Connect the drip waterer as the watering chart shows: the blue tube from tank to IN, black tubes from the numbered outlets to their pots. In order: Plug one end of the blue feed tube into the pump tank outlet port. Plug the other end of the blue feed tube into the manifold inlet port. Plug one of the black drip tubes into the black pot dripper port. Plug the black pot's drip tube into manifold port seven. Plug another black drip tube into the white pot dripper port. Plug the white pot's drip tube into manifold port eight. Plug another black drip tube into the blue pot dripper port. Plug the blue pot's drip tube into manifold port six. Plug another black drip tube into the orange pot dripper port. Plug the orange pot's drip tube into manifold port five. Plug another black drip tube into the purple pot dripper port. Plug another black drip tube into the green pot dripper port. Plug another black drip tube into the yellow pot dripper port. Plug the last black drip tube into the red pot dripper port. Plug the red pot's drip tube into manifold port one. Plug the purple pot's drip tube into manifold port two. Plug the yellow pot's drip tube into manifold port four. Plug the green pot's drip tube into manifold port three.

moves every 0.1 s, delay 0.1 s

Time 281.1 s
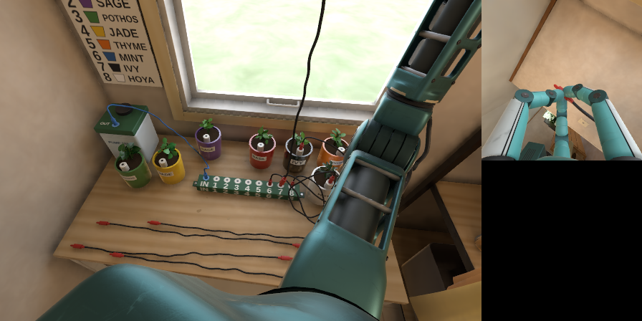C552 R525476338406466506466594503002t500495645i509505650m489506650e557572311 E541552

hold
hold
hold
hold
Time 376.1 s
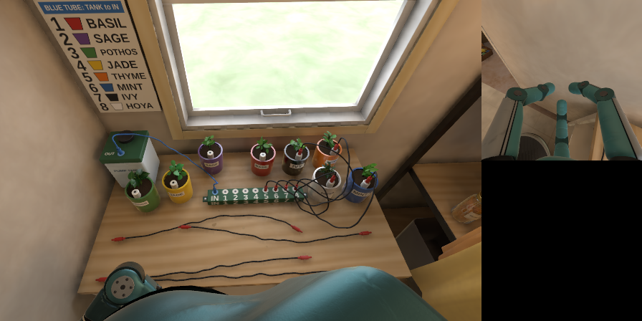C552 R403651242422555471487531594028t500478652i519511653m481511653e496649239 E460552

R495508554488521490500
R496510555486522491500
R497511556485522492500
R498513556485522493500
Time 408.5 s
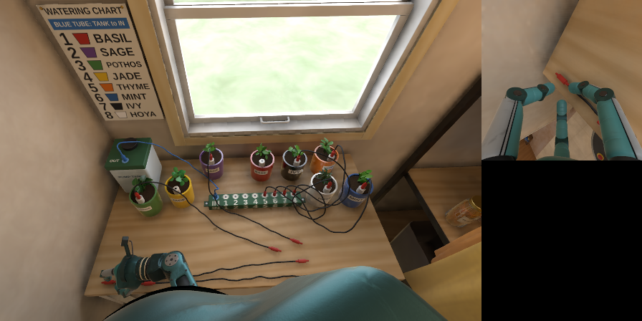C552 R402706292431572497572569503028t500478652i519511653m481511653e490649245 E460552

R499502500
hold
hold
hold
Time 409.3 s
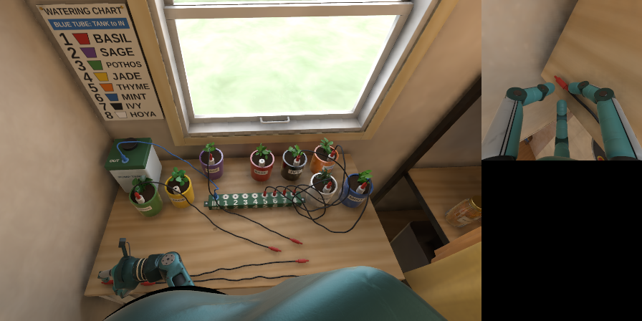C552 R398709292431572496572569503028t500478652i519511653m481511653e487649249 E460552

R486509500
R489510500
R493508500
R495506499
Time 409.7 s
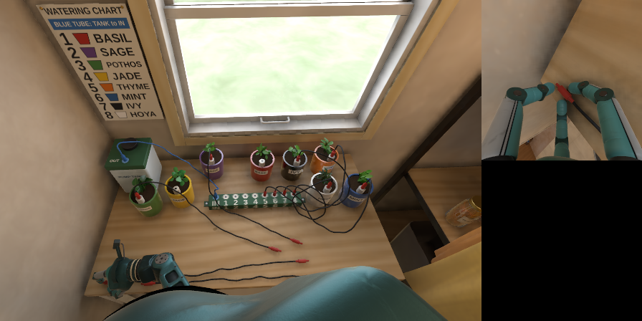C552 R392713292431572495572570504027t500478652i518510652m481511652e482647254 E460552

R498506499
R499505499i503502501m498501501
hold
Rm497502501
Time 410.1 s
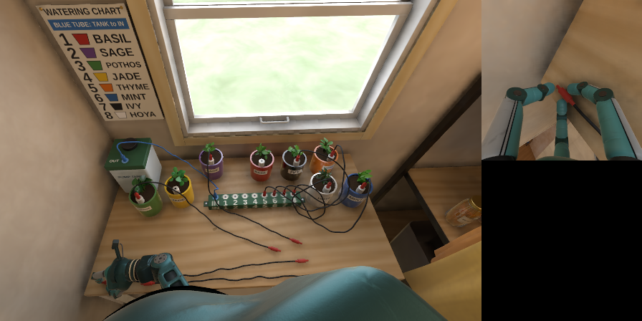C552 R391713292430572495571570504025t500478652i517510651m483510651e480647256 E460552

Rt500502500i501500501m500500501
Rt500505500i498499501m502499501
hold
Rt500505500i498499501m502499501
Rt500505500i498499501m502499501
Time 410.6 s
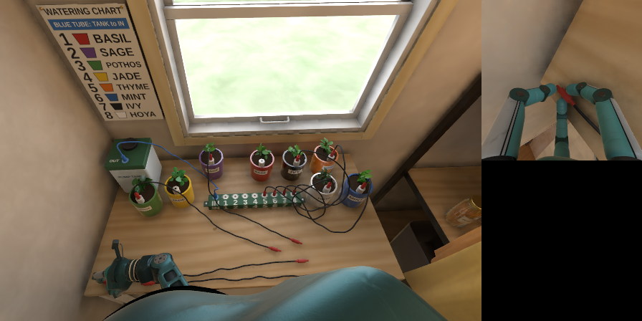C552 R391714292430572496572570504019t500482652i515508651m485509651e480647255 E460552

Rt500505500i498499501m502499501
Rt500505500i502501501m498501501
Rt500502499i497499499m503498499
Rt500511493i485491490m516491490
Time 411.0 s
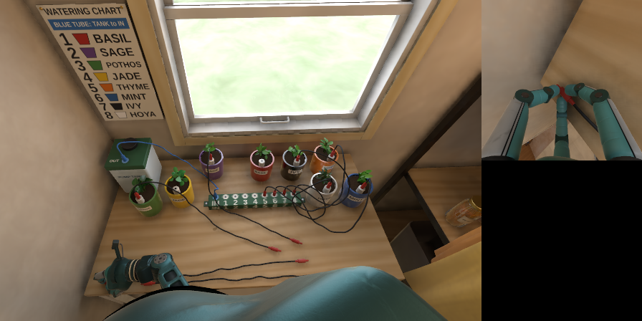C552 R391714292430572495572570504012t500488652i513507652m487508652e480647255 E460552

Rt500521485i472484478m529484478
Rt500527480i464479467m536479467
Rt500520485
Rt500516489i465480467m535480467
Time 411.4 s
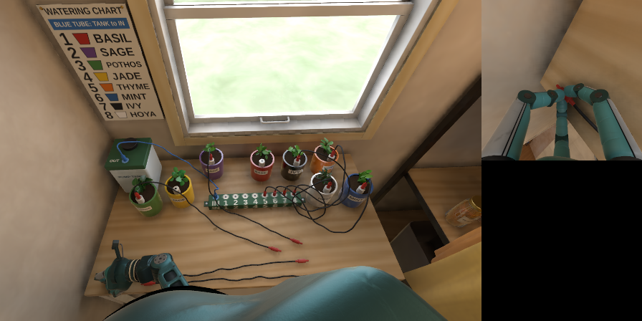C552 R391714292430572495571570504001t500498645i511506650m490506650e480647255 E460552

Rt500512492i464480466
Ri464480466m535481467
Rt500511493i464480466m535481467
Ri464481465m535481466
Rt500497499
Rt500492500
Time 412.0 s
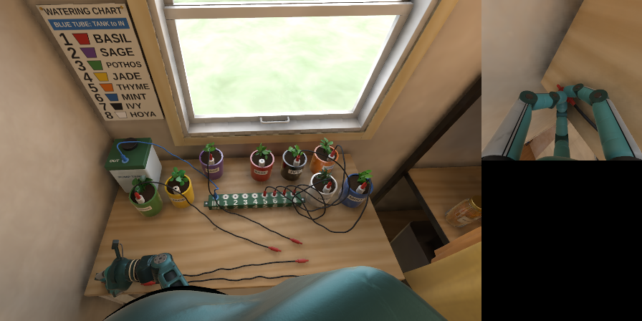C552 R391714292430571495571570504000t500501644i511506650m490506650e480647256 E460552

Rt500489500
Rt500496501i465480466
Rt500502501
Rt500505500
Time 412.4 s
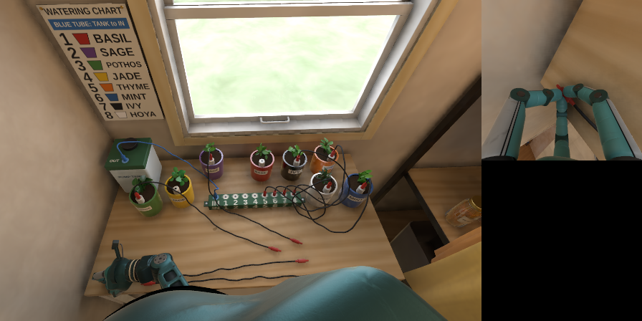C552 R391714292430572495572570504004t500492644i510506650m490506650e480647256 E460552

hold
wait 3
R501498499
R502491499
R503481500500499500500
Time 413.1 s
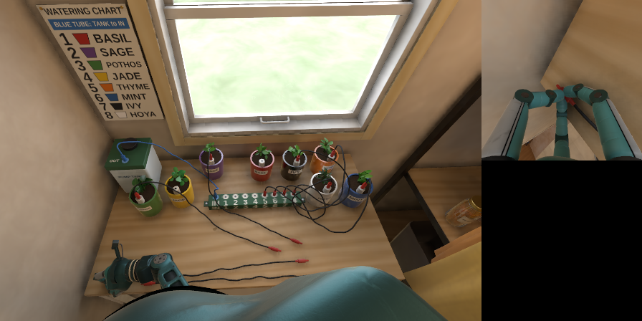C552 R391714292431572495572569504002t500495644i510506650m490506650e480647255 E460552

R505471501502499501500
R507460500506498502500
R509450500510497502500
R510444500515494503500
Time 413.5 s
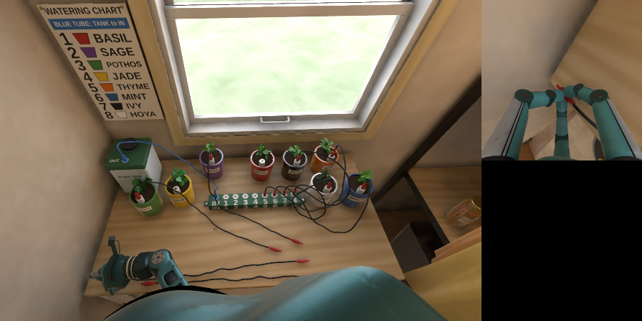C552 R393702292430571497571570508002t500496644i510506650m490506650e486648249 E460552

R510442501520492503500
R510442502524491503500
R510443504527490503500
R511447507529490503500
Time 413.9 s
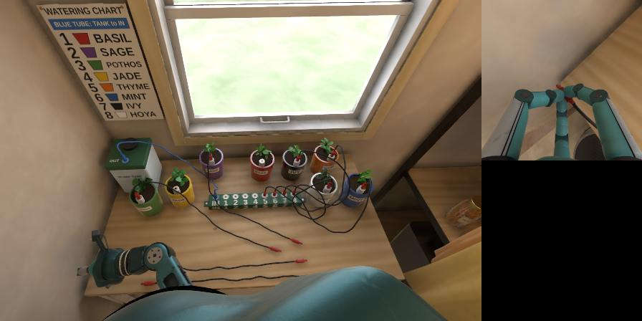C552 R397678293427568509567567533002t500496644i510506650m490506650e492649242 E460552

R511452510531491501500
R512458515532493499500
R513462519533494497500
R515468524533496495500
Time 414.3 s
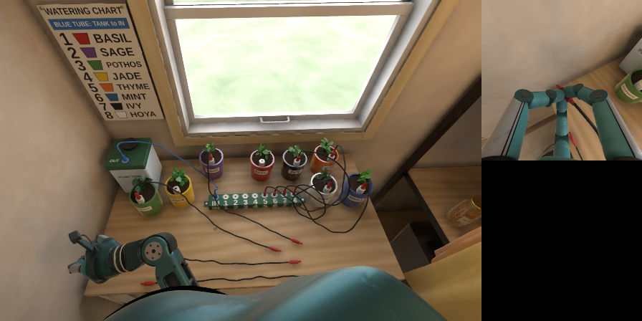C552 R402657297424559528559545567002t500496644i510506650m490506650e493649241 E460552

R515474528532497493500
R517480533531499490500
R519484536530501487500
R520490538529501484500
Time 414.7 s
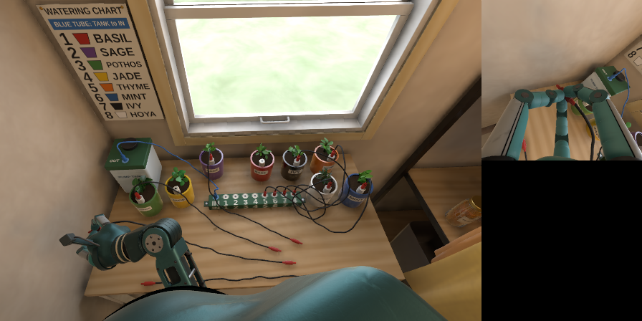C552 R409646309428548550558503581002t500496644i510506650m490506650e491649245 E460552

R521494539528502481500
R523498537525502478500
R526500535522502476500
R527504533519501474500
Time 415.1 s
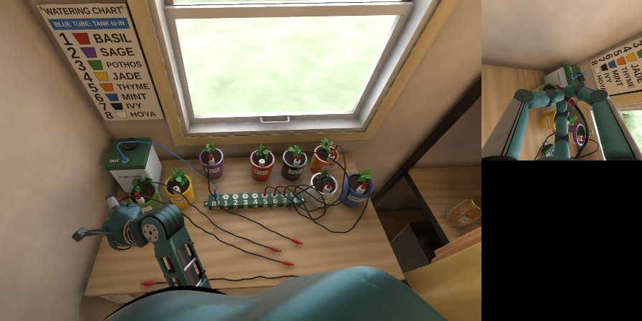C552 R418643326440541569554456572002t500496644i510506650m490506650e488648250 E460552

R527509532516501472500
R525516534512501470500
R523523537507500469500
R519530540501499469500
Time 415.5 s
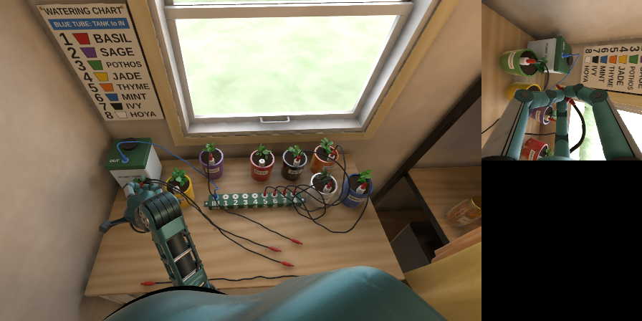C552 R430646340457543580529423557002t500496644i510506650m490506650e485647257 E460552

R517534541496498471500
R516535537492498474500
R515533530490499479500
R511532518492499486500
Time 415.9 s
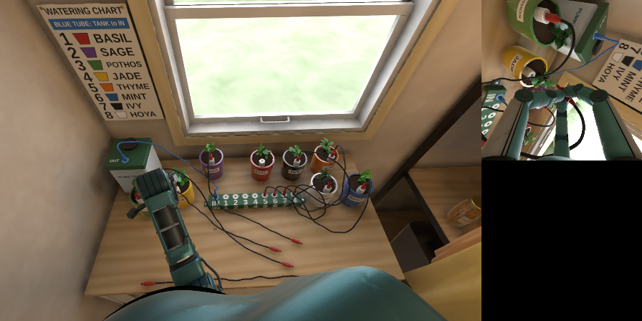C552 R439660357476559577494420560002t500496644i510506650m490506650e478642271 E460552

R506532507495500493500
R502527500
R500519497
R500510498
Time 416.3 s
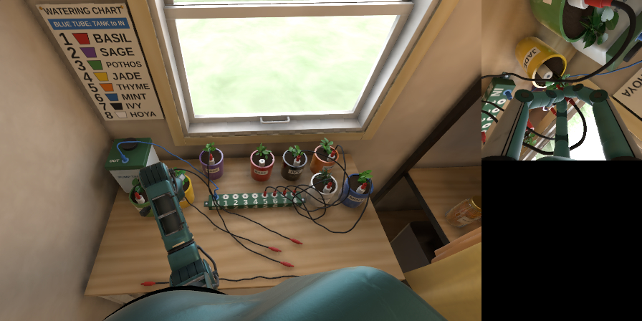C552 R442673361484568572484427566002t500496644i510506650m490506650e476640275 E460552

hold
hold
hold
hold
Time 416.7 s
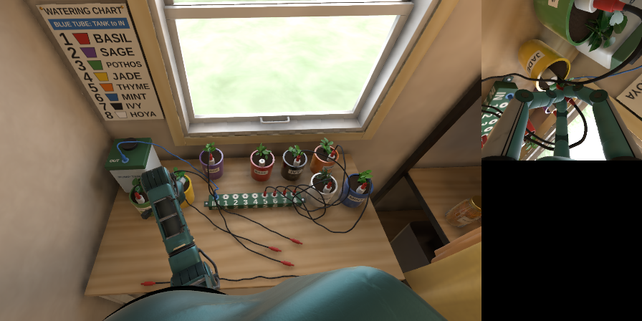C552 R442676361484568572484426566002t500496644i510506650m490506650e477641274 E460552

hold
hold
hold
hold
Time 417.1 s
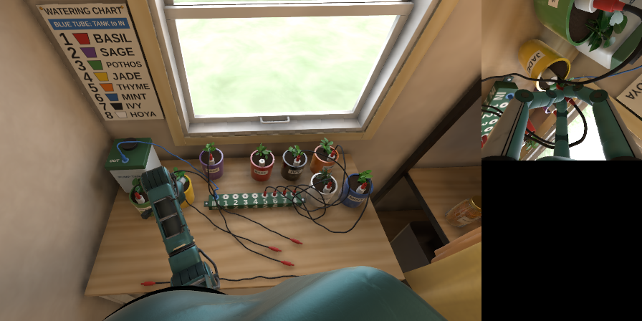C552 R442676361484568572484426566002t500496644i510506650m490506650e477641274 E460552

R500503500501500500500
R500506499502500500500
R500509499502500500500
R500509500
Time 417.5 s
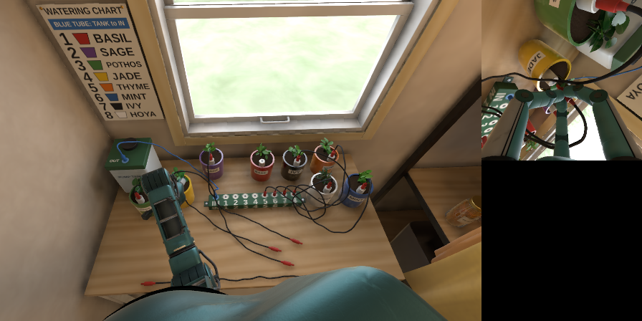C552 R442677361484567573484426565002t500496644i510506650m490506650e477641273 E460552

R499509501
R500508500
R500506499
hold
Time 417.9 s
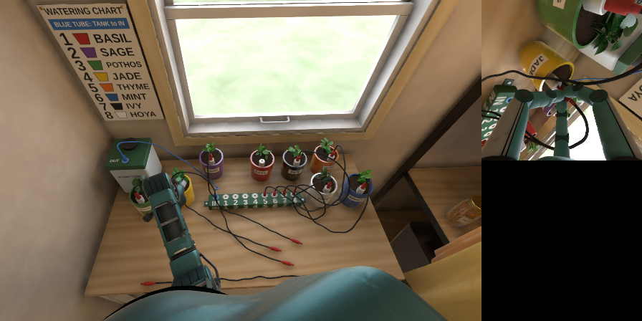C552 R442680361484566574484425564002t500496644i510506650m490506650e477642272 E460552

hold
hold
hold
R500506499
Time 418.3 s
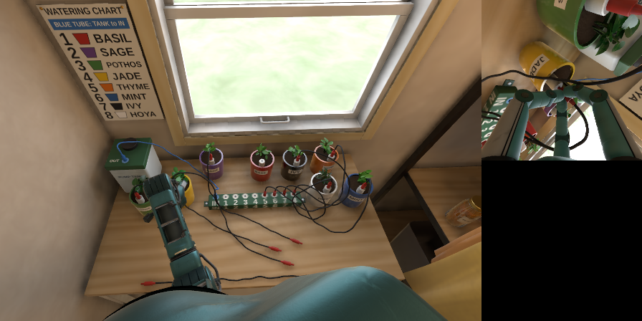C552 R442680361484566574484425564002t500496644i510506650m490506650e478642272 E460552

R500510500
R500512499
R500514499
hold
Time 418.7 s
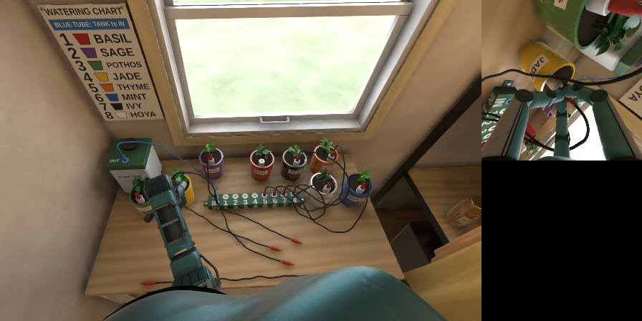C552 R442681362483565574485424563002t500496644i510506650m490506650e477642273 E460552

hold
R500509499
hold
Rt500484508i481489486m519489486
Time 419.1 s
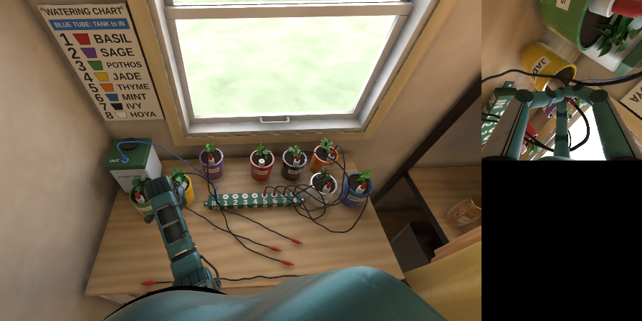C552 R442682362483565574485424563002t500496644i510506650m490506650e477642272 E460552

R500508499t500482508i512507503m488507503
R500506499i514508504m486508504
R500504500t500483507i515508504m485509504
R500502500t500480508i507504502m493504502
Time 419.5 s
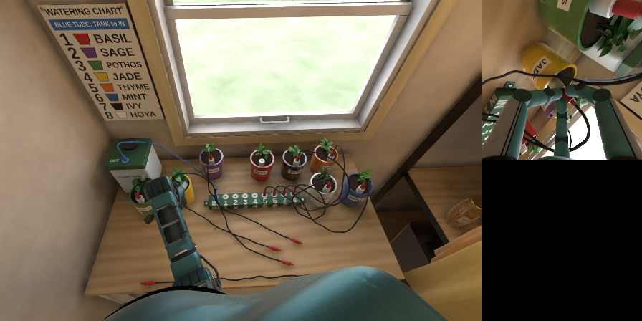C552 R442682362483565574485424563014t500492646i516509651m484509651e478642272 E460552

Rt500479509i499499500m501499500
Rt500478508i496498499m504498499
R501504495t500476508m504498499
R502502491t500475508
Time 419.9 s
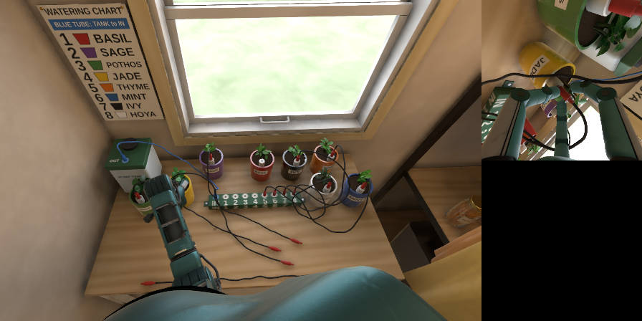C552 R442681362483565574485424563025t500487648i521512653m478512653e477642272 E460552

R502496487t500490503
R503488483t500508498
R505482478t500512497
R506476475501500501500t500509497
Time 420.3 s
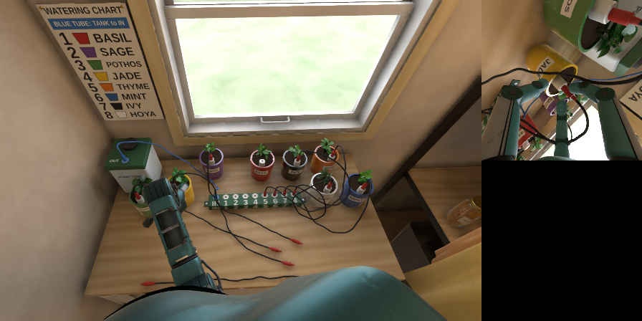C552 R443680356484566573484425564035t500468655i520511652m480511652e479643267 E460552

R504471468502500504500t500505499
R502469462504500508500
R496474455503502517500t500501500
R491482452500504525500
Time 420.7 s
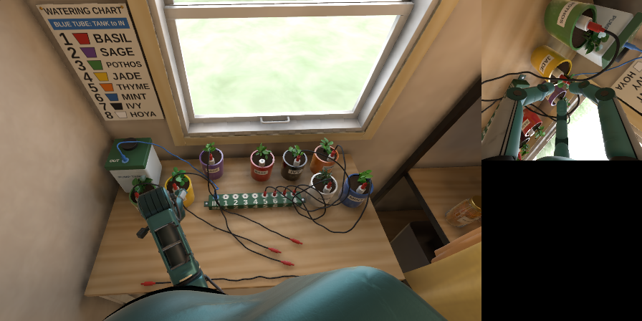C552 R445668343480563575488422562029t500478653i520511652m480511652e483647258 E460552

R490492456493507528500
R490500463487509528500
R491506471482511526500
R493509475479512524500
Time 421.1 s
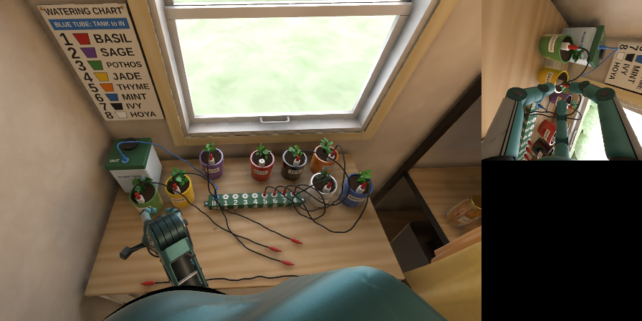C552 R440663325465559573523430567029t500478653i520511652m480511652e492649244 E460552

R495510478478512522500
R496511479477512520500
R497511480475513519500
R498511482474513518500
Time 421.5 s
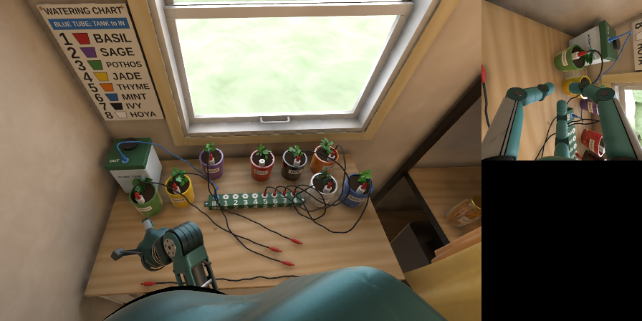C552 R438668314457567560553465577029t500478653i520511652m480511652e495649237 E460552

R499512483473512516500
R499513484473512515500
R499514484472512514500
R500516484472512514500
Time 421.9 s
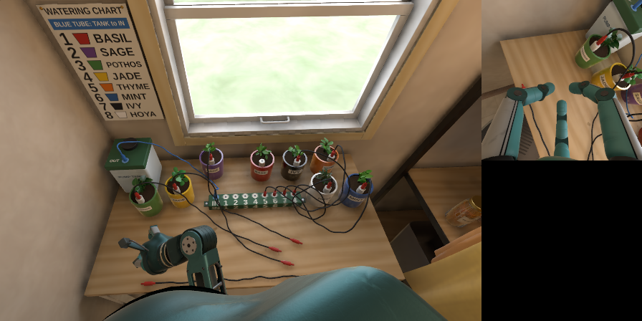C552 R437673306449576541571510570029t500478653i520511652m480511652e495649234 E460552

R501518484471512513500
R501520485471512512500
R500525485471512511500
R501531485471512511500
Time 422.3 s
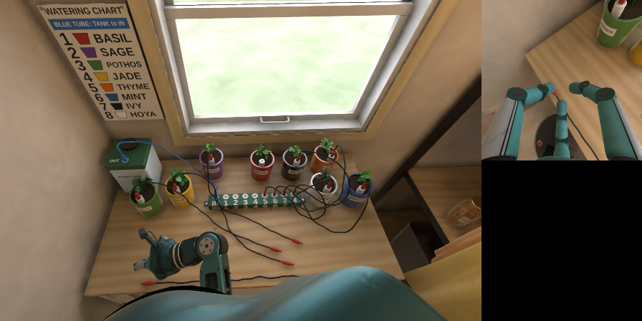C552 R437680299439578518575549544029t500478653i520511652m480511652e495649232 E460552

R501538485475511508500
R501543487480509505500
R500541490487507502500
R498535494492505501500
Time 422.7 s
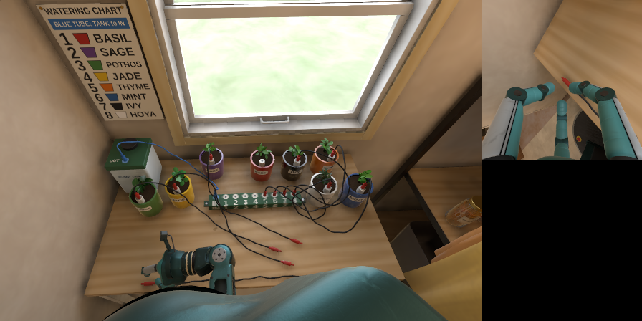C552 R437695293431573500572568510029t500478653i520511652m480511652e494649231 E460552

R497525497
R497516500
R498508501
hold
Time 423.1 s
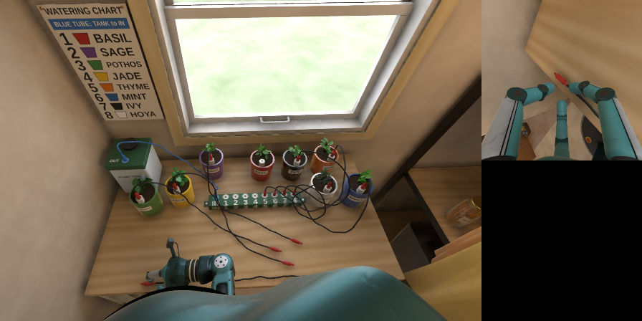C552 R436707291430572498572570502029t500478653i520511652m480511652e494649233 E460552

hold
hold
hold
R493504500500499500500
R485507500
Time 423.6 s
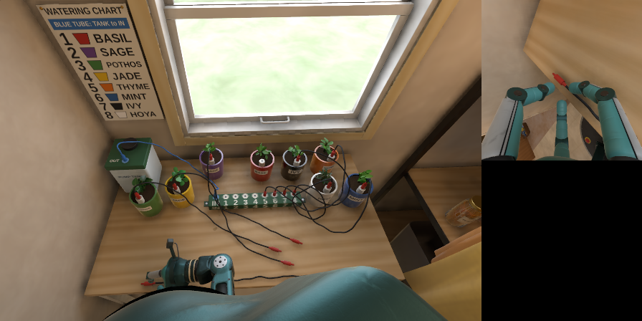C552 R435707291431572498572569502029t500478653i520511652m480511652e494649234 E460552

R481509500500498500500
R482509500
R486510500
R489510500500500500500
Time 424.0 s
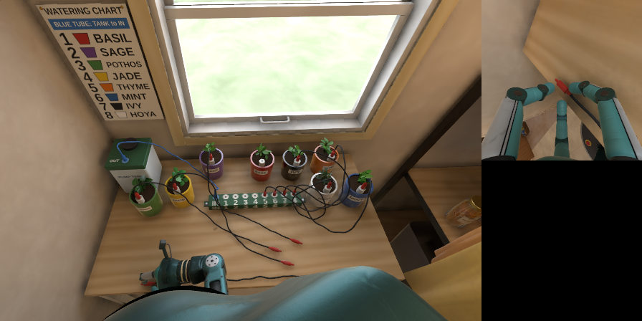C552 R429711291431572496572569504029t500478653i520511652m480511652e494649238 E460552

R493508500
R495506500
hold
Ri502501502
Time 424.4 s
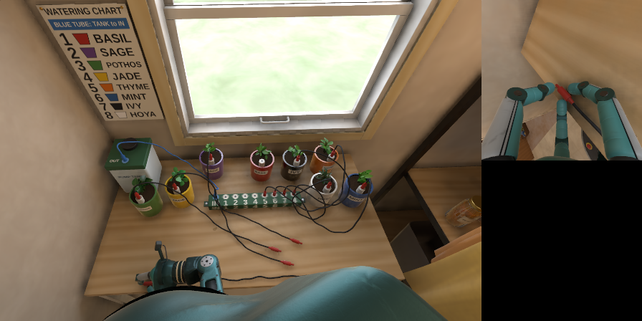C552 R425714291430572496572570504026t500478653i518510651m482510651e493649241 E460552

R499505499m497502502
Ri503502502
Rt500503500i501501502m499501502
Rt500505500i498499502m501499502
Rt500505500i498499501m502499501
Rt500505500i497498501m502499501
